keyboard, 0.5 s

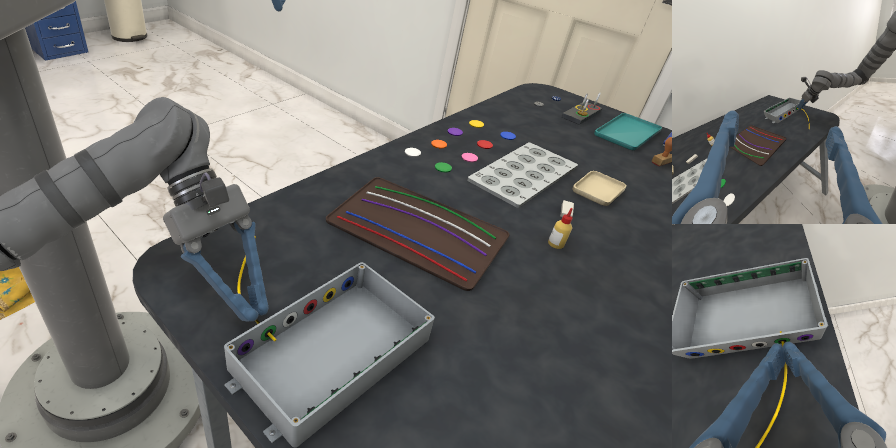R -80 509 449, 46 74 -50, -74 0 -68, 0. L -33 249 1024, 5 14 -99, -94 34 0, 124. Camera 1308, 4 62 78, 100 -6 0

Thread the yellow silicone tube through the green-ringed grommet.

R> d3 s3 z14
